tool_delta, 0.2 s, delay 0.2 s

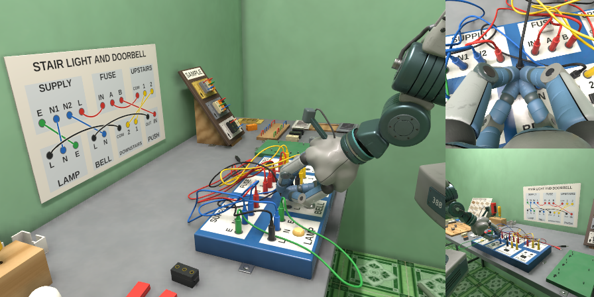R 123 313 622, -60 66 45, 80 53 28, 1, tips 0 -12 159, 12 0 159, 0 8 158, -9 0 157. Base. Camera 396, -2 33 94, 100 5 0

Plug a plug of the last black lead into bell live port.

R495505502499501501499t500520489i471500482m500475484r523500484 B500500500
